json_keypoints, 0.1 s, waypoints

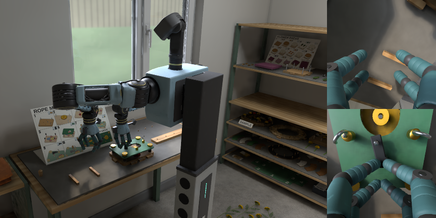R 322 66 90, 0 -6 -100, -98 21 -1, 2, tips 19 -9 130, 19 10 130, -19 5 131, -19 -7 131. L 378 239 125, 1 0 -100, -96 -27 -1, 41, tips 19 29 131, 19 -29 131, -19 -29 131, -19 29 131. Base. Camera -687 1075 820, 56 -76 -34, -79 -61 4
{"right": {"points": [322.3, 74.1, 209.8, 333.0, 64.1, 90.2, 311.1, 68.8, 89.9], "thumb": [18.9, -8.8, 130.3], "index": [18.6, 9.8, 130.0], "middle": [-18.6, 4.8, 131.3], "ring": [-18.6, -7.4, 131.0]}, "left": {"points": [376.8, 239.5, 244.7, 348.0, 230.7, 124.6, 407.1, 247.4, 124.9], "thumb": [18.8, 28.7, 131.3], "index": [18.6, -28.9, 130.9], "middle": [-18.6, -28.7, 130.9], "ring": [-18.6, 28.5, 130.7]}, "base": [0.0, 0.0, 0.000]}

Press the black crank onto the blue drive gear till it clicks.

{"right": {"points": [321.6, 72.0, 199.7, 330.9, 64.2, 79.9, 311.4, 68.4, 79.8], "thumb": [18.9, 7.2, 122.3], "index": [18.6, -15.2, 117.0], "middle": [-18.6, -20.3, 115.3], "ring": [-18.6, 16.6, 117.0]}, "left": {"points": [377.3, 239.2, 244.6, 348.5, 230.8, 124.4, 407.6, 247.1, 124.7], "index": [18.6, -28.8, 130.9], "middle": [-18.6, -27.9, 131.3], "ring": [-18.6, 28.8, 130.6]}, "base": [0.0, 0.1, 0.000]}
